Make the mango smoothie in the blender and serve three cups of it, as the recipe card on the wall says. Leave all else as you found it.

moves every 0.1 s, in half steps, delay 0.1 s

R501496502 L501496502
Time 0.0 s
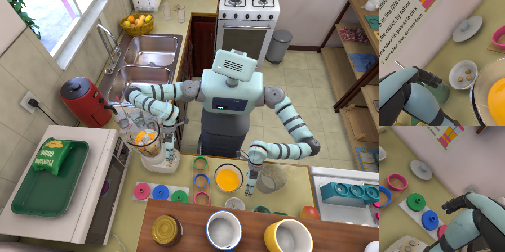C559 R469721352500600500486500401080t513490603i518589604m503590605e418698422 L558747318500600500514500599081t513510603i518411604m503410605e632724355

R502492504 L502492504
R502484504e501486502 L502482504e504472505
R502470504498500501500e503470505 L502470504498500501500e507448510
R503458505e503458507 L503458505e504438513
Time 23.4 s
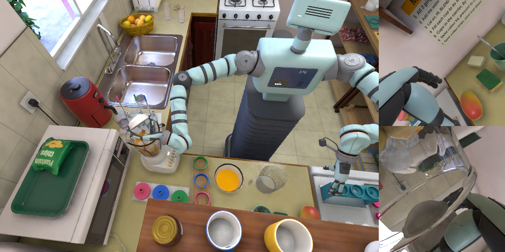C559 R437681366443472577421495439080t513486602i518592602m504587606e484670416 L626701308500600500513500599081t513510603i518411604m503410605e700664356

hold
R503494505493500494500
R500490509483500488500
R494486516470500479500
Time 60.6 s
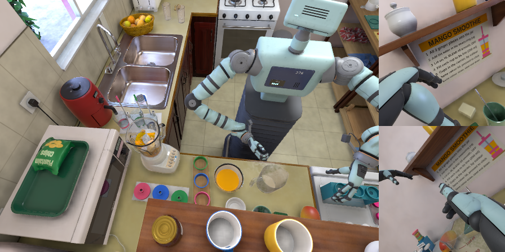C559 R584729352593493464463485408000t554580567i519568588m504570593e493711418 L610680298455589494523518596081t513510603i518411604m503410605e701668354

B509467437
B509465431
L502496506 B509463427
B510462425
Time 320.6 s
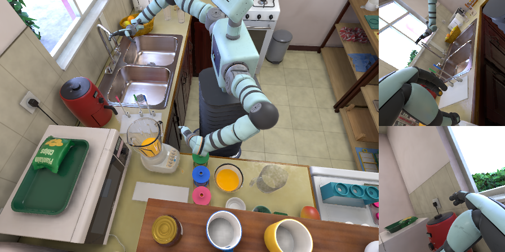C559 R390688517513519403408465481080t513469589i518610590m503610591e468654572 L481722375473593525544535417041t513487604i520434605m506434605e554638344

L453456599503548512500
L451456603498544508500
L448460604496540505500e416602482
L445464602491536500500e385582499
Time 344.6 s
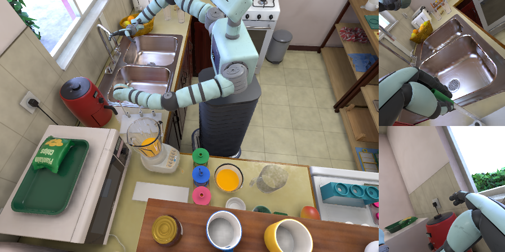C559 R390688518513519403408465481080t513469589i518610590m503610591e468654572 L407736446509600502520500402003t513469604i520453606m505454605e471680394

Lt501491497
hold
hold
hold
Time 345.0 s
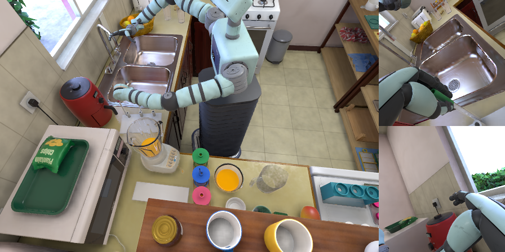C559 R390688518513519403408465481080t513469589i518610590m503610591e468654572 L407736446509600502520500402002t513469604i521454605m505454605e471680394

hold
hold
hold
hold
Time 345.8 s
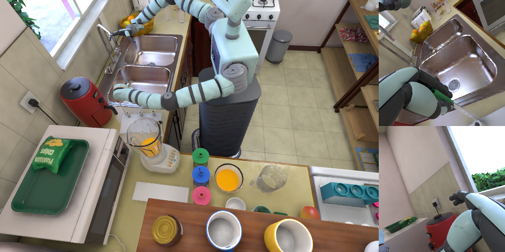C559 R390688518513519403408465481080t513469589i518610590m503610591e468654572 L407736446509600502520500402002t513469604i521454605m505454605e471680394

L505488498
L505478498
L504466497
L504454497
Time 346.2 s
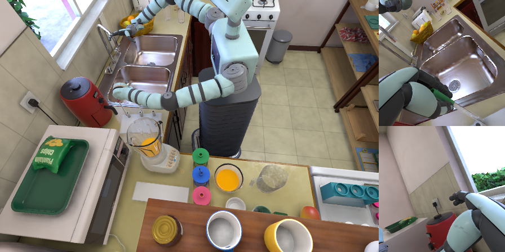C559 R390688518513519403408465481080t513469589i518610590m503610591e468654572 L407733446509600502520500402002t512468604i521453605m505455605e471679393

L507448494500502500500
L513446491
L526450479500506500500
L538454463500510500500
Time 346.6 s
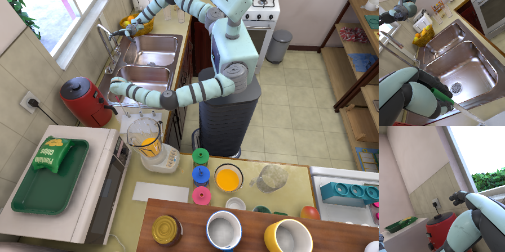C559 R390688518513519403408465481080t513469589i518610590m503610591e468654572 L408722445509600501518500402002t512468604i521453605m505455605e471673390

L554456446501514498500
L571460434501516498500
L581464423501520498500
L587466420501522498500
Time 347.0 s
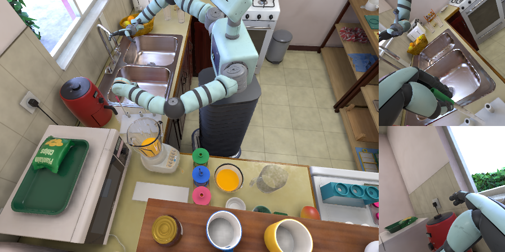C559 R390688517513519403408465481080t513469589i518610590m503610591e468654572 L421714432509600500507500400002t512468604i521453605m505455605e478668375

L588470418501522498500
L588472418501522498500
L590472419499522497500
L589476416499520497500
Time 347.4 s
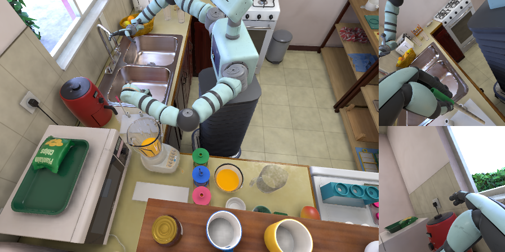C559 R390688517513519403408465481080t513469589i518610590m503610591e468654572 L440707414508600499491500400002t512468604i521453605m505455605e492662357

L589476416501520498500
L590476417501522498500
L589478416499522497500
L587480415499522497500
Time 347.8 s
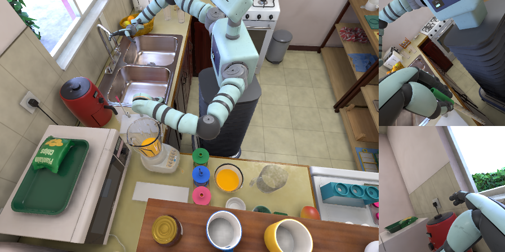C559 R390688517513519403408465481080t513469589i518610590m503610591e468654572 L459703396508600498476500403002t512468604i521453605m505455605e510657345

L589480416499522497500
L589482416499522497500
L587482415499522497500
L586482412499522497500
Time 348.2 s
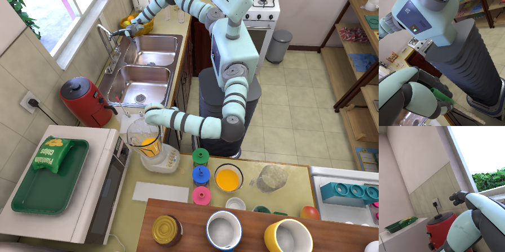C559 R390688517513519403408465481080t513469589i518610590m503610591e468654572 L478699377508600496460499408002t512468604i521453605m505455605e529651339

L584484412501522498500
L581484414501520498500
L570486423499518497500
L556490434498516499500
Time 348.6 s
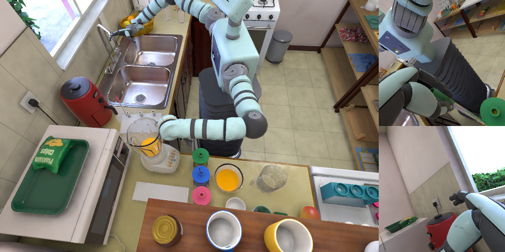C559 R390688517513519403408465481080t513469589i518610590m503610591e468654572 L495696358507600496447500415002t512468604i521453605m505455605e547646339

L538494454498512499500
L522494473
L510496487499504497500
hold
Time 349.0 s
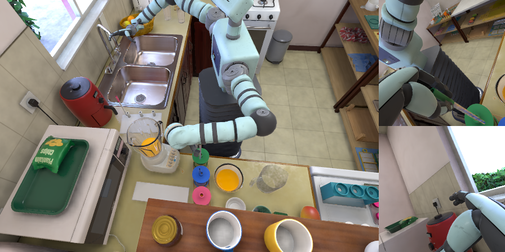C559 R390688517513519403408465481080t513469589i518610590m503610591e468654572 L502695349507600495441500419002t512468604i521453605m505455605e554644341

hold
hold
hold
hold
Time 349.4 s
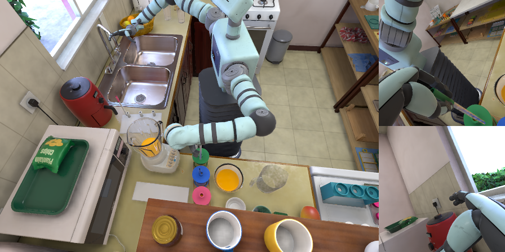C559 R390688517513519403408465481080t513469589i518610590m503610591e468654572 L502695348508600494440500420002t512468604i521453605m505455605e554644341

hold
L500498504
hold
hold
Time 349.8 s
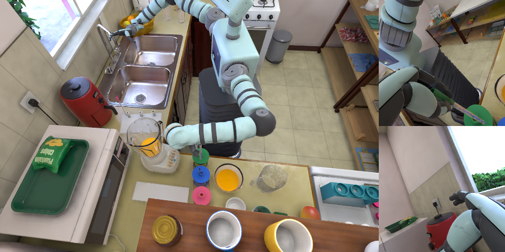C559 R390688517513519403408465481080t513469589i518610590m503610591e468654572 L502695349508600494440500420002t512468604i521453605m505455605e553644341

hold
L504500511
L506506520
L506510529
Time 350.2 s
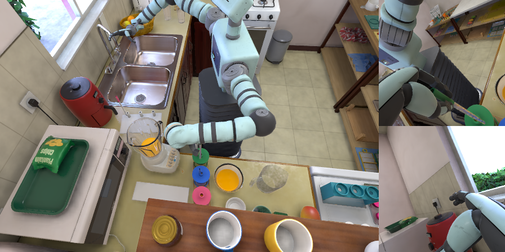C559 R390688517513519403408465481080t513469589i518610590m503610591e468654572 L502695350508600494440500420002t512468604i521453605m505455605e554644341

L506512534
L505512531
L504508524
L503502512
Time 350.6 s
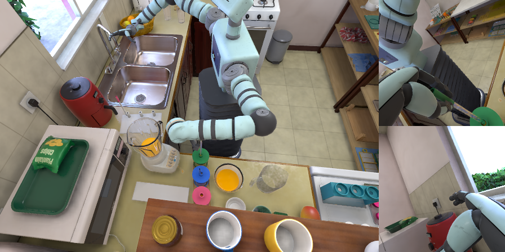C559 R390688517513519403408465481080t513469589i518610590m503610591e468654572 L503699357508600494440500420002t512468604i521453605m505455605e554644341

hold
hold
L503500499
L501502498
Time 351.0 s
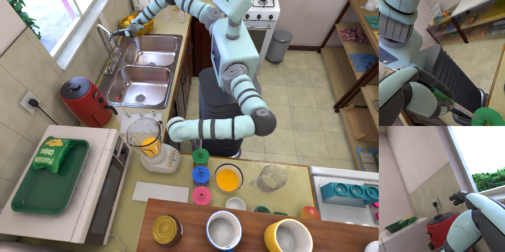C559 R390688517513519403408465481080t513469589i518610590m503610591e468654572 L503699357508600494440500420002t512468604i521453605m505455605e554644341

L501506498
L503514499
L503530499
L501542498502500501500
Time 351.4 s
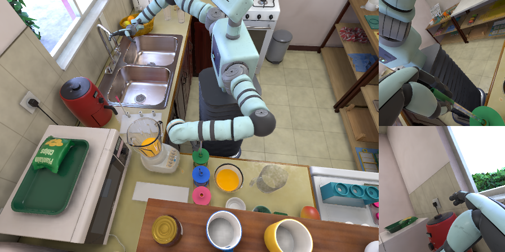C559 R390688517513519403408465481080t513469589i518610590m503610591e468654572 L503701357508600495440500420002t512468604i521453605m505455605e554644341

L502554496
L501562494502500501500
L503564495504500500500
L503566495
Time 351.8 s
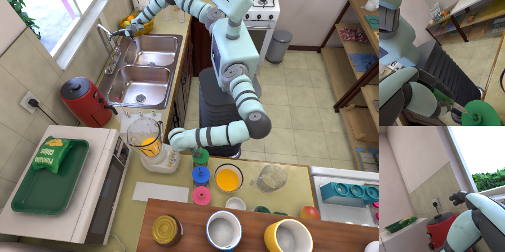C559 R390688517513519403408465481080t513469589i518610590m503610591e468654572 L503714356508600496440502420002t512468604i521453605m505455605e550647339

L502566496502500501500
L502562496504500502500
L502550496
L501534498502500501500
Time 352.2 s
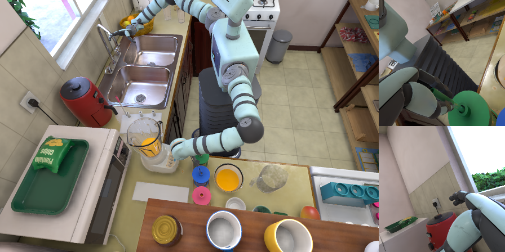C559 R390688517513519403408465481080t513469589i518610590m503610591e468654572 L503731355508600500440505420002t512468604i521453605m505455605e545652338

L503516499
hold
hold
hold
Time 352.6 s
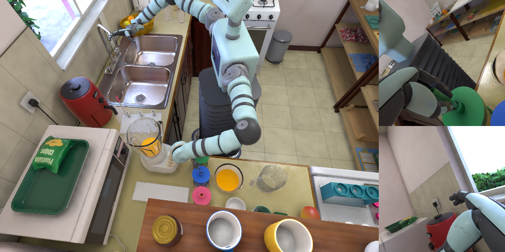C559 R390688517513519403408465481080t513469589i518610590m503610591e468654572 L503734354508600501440505420002t512468604i521453605m505455605e544654337

hold
Lt501494498i499504498m500502499
Lt500498500i500501500m500501500
Lt500501500i500499500m500499500
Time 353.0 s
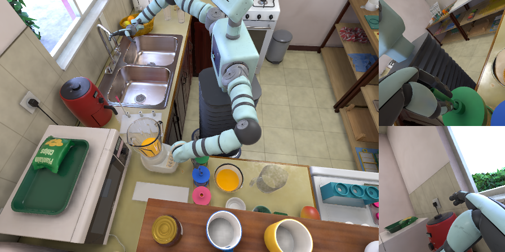C559 R390688517513519403408465481080t513469589i518610590m503610591e468654572 L503734354508600500440505420002t512468604i521453605m505455605e544654337

Lt500501500i500499500m500498500
Lt500502500i500498500m500498500
Lt500503500i500498500m500497500
Lt500506500i499494500m500493500
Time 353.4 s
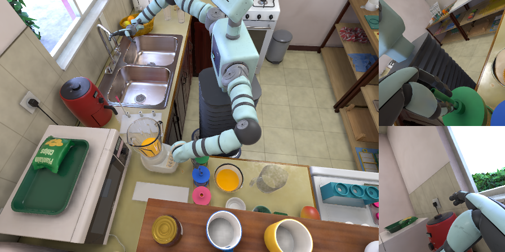C559 R390688517513519403408465481080t513469589i518610590m503610591e468654572 L503734354508600500440505420006t512470605i522451606m505453605e544654337

Lt500511500i499489500m500488501
Lm500489501
Li499493500m500492500
hold
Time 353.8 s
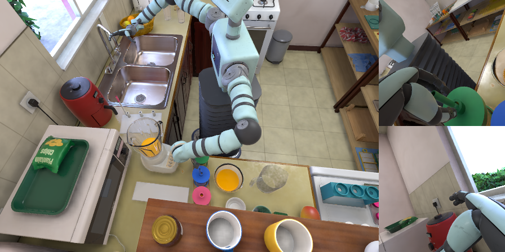C559 R390688517513519403408465481080t513469589i518610590m503610591e468654572 L503734354508600500440505420026t512480605i521441606m505442606e544654337

hold
hold
hold
hold
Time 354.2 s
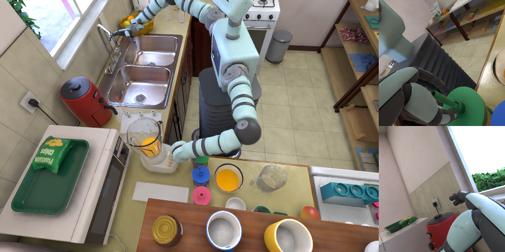C559 R390688517513519403408465481080t513469589i518610590m503610591e468654572 L503734354508600500440505420030t512481605i520439606m505439605e544654337

L502496501
L502494501
L502492501
L501486503
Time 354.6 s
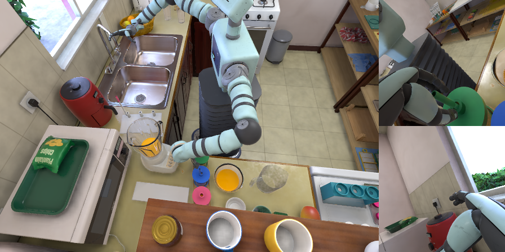C559 R390688517513519403408465481080t513469589i518610590m503610591e468654572 L503734354508600500440505420030t512481605i520439606m505439605e544653337

L501474503
L501462503
L498450504
L497442507501504503500
